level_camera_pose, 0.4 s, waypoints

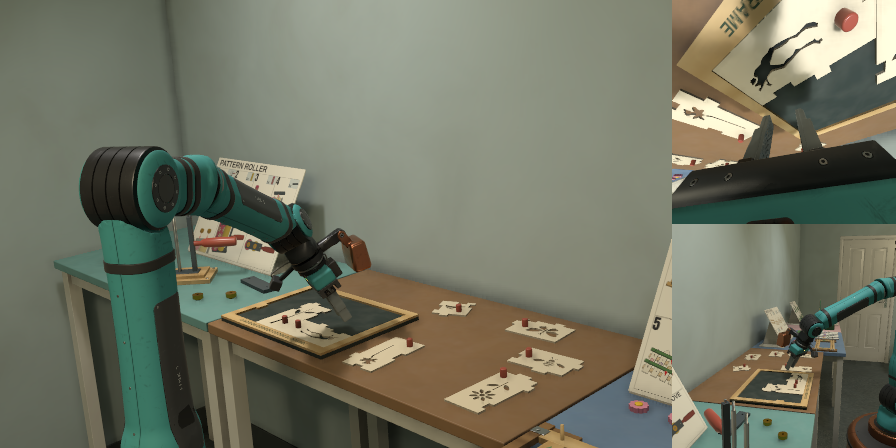R -34 627 1741, 43 89 15, -31 -1 95, 33. Camera 1466, -2 24 97, 100 7 0
R492657685543589515469499595033

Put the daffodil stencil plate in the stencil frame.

R516657670546588489522500597033
